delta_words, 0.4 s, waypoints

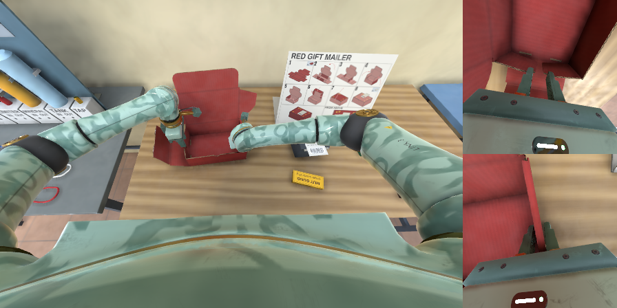R 53 581 374, 5 87 49, 98 -15 15, 19. L -197 526 343, -1 100 1, 13 1 -99, 27. Base. Camera 610, 0 88 47, 100 0 0

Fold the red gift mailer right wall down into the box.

R down 5 away 2 tipright 2 close 2 L left 1 down 1 away 2 open 1 B500500500
